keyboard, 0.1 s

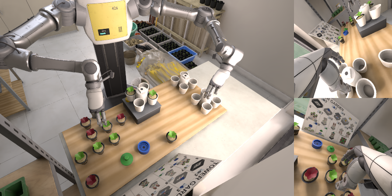R -193 634 423, 0 100 0, 17 0 -98, 72, tips 11 7 134, 26 96 136, 7 95 136, -11 43 71. L 393 667 624, 0 100 0, 58 0 81, 75, tips 11 -5 134, 25 -97 136, 7 -97 136, -11 -43 71. Camera 795, 2 76 65, 100 -3 0

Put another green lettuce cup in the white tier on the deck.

R> d1 f9 e4
